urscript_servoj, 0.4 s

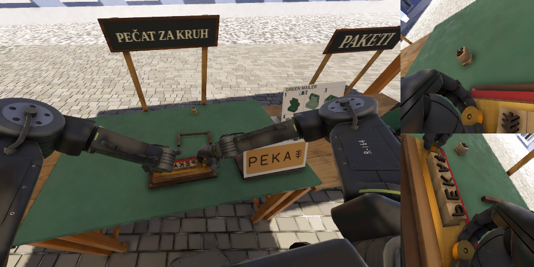R joints 91 42 -126 112 38 -32 61, 477 -103 46, -1 -1 -100, 76 65 -1, 21, tips 11 23 105, 20 55 105, 5 57 105, -8 34 55, -18 33 50. L joints 98 14 -133 106 59 -77 148, 481 106 47, 0 -1 -100, -72 -69 0, 21, tips 14 -24 104, 20 -57 105, 5 -58 104, -8 -34 54, -18 -33 49. Torso joints 800. Base. Camera 134 -16 610, 67 -13 -73, -19 -98 0
servoj([1.5883, 0.7316, -2.1921, 1.9514, 0.6608, -0.5557, 1.0723]) # right
rq_move(190) # right
set_thumb([0.011, 0.023, 0.105]) # right
set_index([0.020, 0.055, 0.105]) # right
set_middle([0.005, 0.057, 0.105]) # right
set_ring([-0.008, 0.034, 0.055]) # right
set_little([-0.018, 0.033, 0.050]) # right
servoj([1.7070, 0.2471, -2.3286, 1.8532, 1.0362, -1.3473, 2.5745]) # left
rq_move(189) # left
set_thumb([0.014, -0.024, 0.104]) # left
set_index([0.020, -0.057, 0.105]) # left
set_middle([0.005, -0.058, 0.104]) # left
set_ring([-0.008, -0.034, 0.054]) # left
set_little([-0.018, -0.033, 0.049]) # left
set_torso([0.800])
set_base([0.000, 0.000, 0.0000])

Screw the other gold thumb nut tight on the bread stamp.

servoj([1.3779, 0.5837, -1.9513, 1.9875, 0.5645, -1.3832, 1.9326]) # right
rq_move(240) # right
set_thumb([0.014, 0.042, 0.098]) # right
set_index([0.019, 0.048, 0.103]) # right
set_middle([0.005, 0.047, 0.102]) # right
set_ring([-0.008, 0.034, 0.051]) # right
set_little([-0.017, 0.034, 0.046]) # right
servoj([1.7244, 0.5312, -2.3872, 2.0140, 0.4946, -0.8859, 1.9066]) # left
rq_move(240) # left
set_thumb([0.014, -0.040, 0.099]) # left
set_index([0.019, -0.050, 0.103]) # left
set_middle([0.005, -0.052, 0.103]) # left
set_ring([-0.008, -0.034, 0.051]) # left
set_little([-0.017, -0.033, 0.047]) # left
set_torso([0.801])
